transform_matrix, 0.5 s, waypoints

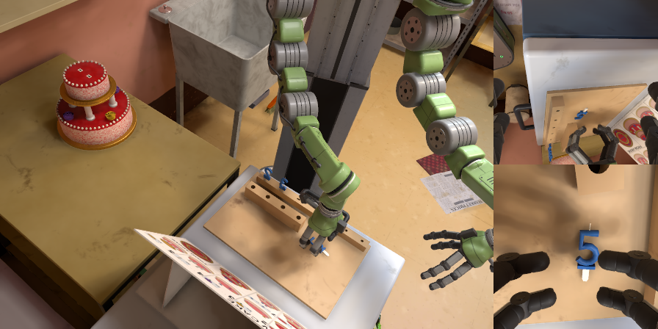R 581 62 53, 7 6 -100, -87 49 -3, 39, tips 18 -28 131, 18 26 131, -18 26 131, -18 -26 131. L 577 346 114, 10 -58 -81, 95 -19 25, 126, tips 19 74 146, 18 -74 146, -18 -74 146, -18 74 146. Base. Camera 1152 -86 990, -63 -9 -77, -26 96 10
right matrix: -0.486 -0.871 0.067 0.581 -0.870 0.490 0.060 0.062 -0.085 -0.029 -0.996 0.053; gripper: 0.039; thumb: 0.018 -0.028 0.131; index: 0.018 0.026 0.131; middle: -0.018 0.026 0.131; ring: -0.018 -0.026 0.131
left matrix: 0.295 0.951 0.097 0.577 0.795 -0.188 -0.577 0.346 -0.530 0.247 -0.811 0.114; gripper: 0.126; thumb: 0.019 0.074 0.146; index: 0.018 -0.074 0.146; middle: -0.018 -0.074 0.146; ring: -0.018 0.074 0.146
base: 0.000 0.000 0.000

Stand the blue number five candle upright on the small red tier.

right matrix: -0.539 -0.843 0.005 0.561 -0.843 0.539 0.000 0.063 -0.002 -0.004 -1.000 0.047; gripper: 0.036; thumb: 0.018 -0.026 0.131; index: 0.018 0.026 0.130
left thumb: 0.019 0.075 0.146
